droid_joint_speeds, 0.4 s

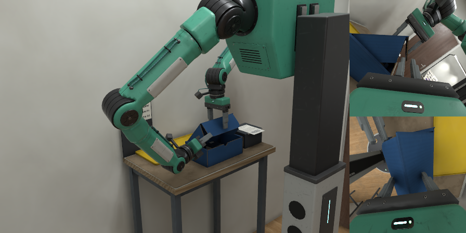R joints 75 14 -120 112 65 -65 16, 351 -2 156, -5 1 -100, 100 1 -5, 77. L joints 26 49 -98 92 20 56 49, 300 106 138, 15 -97 17, -75 0 67, 16. Torso joints 922. Base. Camera -746 1044 699, 76 -57 -32, -61 -79 -4

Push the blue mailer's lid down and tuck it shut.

[0.00, 0.00, 0.00, 0.00, 0.01, 0.00, -0.01, 0.31, 0.40, 0.09, -0.10, -0.14, -0.46, -0.01, 0.16, 0.86, 0.000, 0.000, 0.000, -0.002]
